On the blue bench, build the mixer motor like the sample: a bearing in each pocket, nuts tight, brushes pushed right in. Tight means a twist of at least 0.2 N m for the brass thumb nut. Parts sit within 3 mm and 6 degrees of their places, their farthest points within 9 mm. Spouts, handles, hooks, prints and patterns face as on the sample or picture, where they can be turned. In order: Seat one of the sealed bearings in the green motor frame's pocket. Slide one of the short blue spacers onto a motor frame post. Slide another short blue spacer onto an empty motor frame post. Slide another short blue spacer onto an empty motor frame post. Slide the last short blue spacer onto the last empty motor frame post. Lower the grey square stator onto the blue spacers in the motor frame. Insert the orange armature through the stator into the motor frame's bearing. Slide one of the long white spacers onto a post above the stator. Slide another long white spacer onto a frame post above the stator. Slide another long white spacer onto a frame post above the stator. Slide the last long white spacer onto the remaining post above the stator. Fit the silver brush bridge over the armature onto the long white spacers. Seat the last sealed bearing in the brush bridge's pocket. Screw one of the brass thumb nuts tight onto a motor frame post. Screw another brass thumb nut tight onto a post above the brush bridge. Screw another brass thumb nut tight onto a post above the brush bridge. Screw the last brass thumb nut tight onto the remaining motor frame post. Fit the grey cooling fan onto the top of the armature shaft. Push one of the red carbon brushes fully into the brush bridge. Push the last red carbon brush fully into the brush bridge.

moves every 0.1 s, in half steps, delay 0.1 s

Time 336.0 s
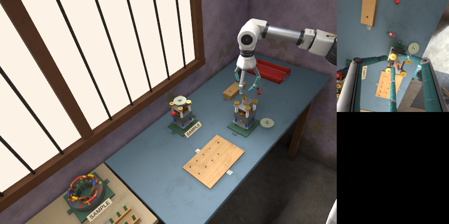C543 R563699487500600500554500416038t500475699i522513700m478513699e646639456

R502544501
R501526496
hold
hold
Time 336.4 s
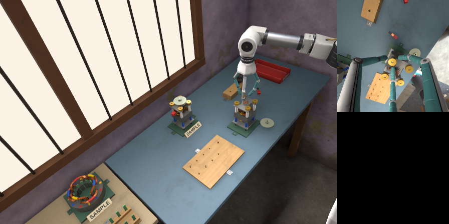C543 R564707488500600500563500423038t500475699i522513700m478513699e647643456

hold
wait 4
R499498498t500505500i495497500m504497500
R497498497t500510500m508495500
Rt500504500i495497500m504498500
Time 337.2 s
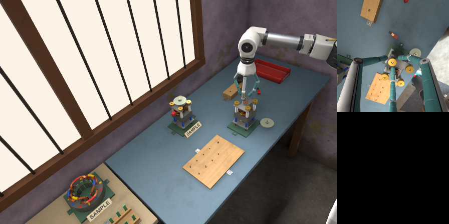C543 R564707488500600500563500422032t500478699i520511700m480511699e647643456

R499496496500506500500t500504500i495497500m504498500
R501496496500532500500t500504499i494497498m505497498
R501496496500562500500t500512497i486492495m514492495
R501496498500582500500t500516494i481490492m520488492e500494500
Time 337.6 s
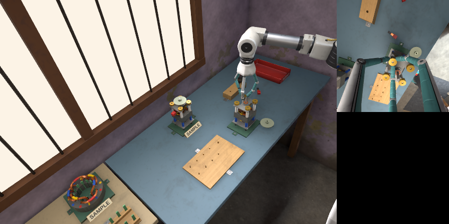C543 R564708487500600500555500416021t500483699i514508699m485509699e647643456

R499496498500586500500
R501496498500562500500t500513495i482494493m516486493
R501496496t500513495i478496492m515482492
Rt500514495i475497491m514479491
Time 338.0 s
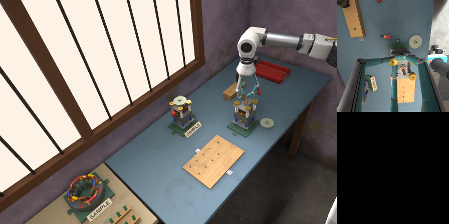C543 R563708488500600500514500401018t500486698i516503699m490513699e647642456

Rt500516494i472497490m516477490
Rt500517494i471498490m517475490
R501496496501502498500m517474489
R501496496501514498500i470499490
R501496496500526500500i470501490m516473489
R501496496500524500500
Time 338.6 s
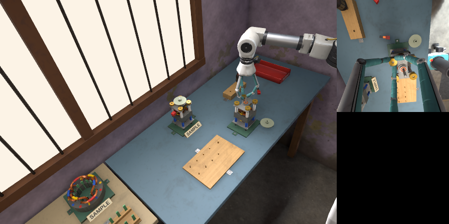C543 R564708488500600500511500401018t500486698i515503698m489512699e647642456

Ri470503490m515472489
Ri470504490m514471489
hold
Rt501517494i470505490m514470489
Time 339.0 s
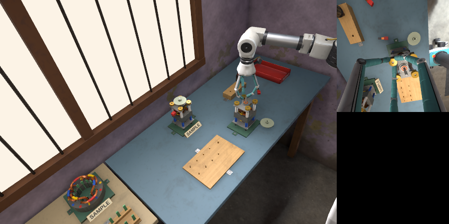C543 R564708488500600500501500400018t500486698i514503698m489512699e647642456

R499496496500506500500t501517494i469504490m515469488
R499496498500524500500
R499496498502540501500
R499496498502536501500t501518493i469504489m517469487
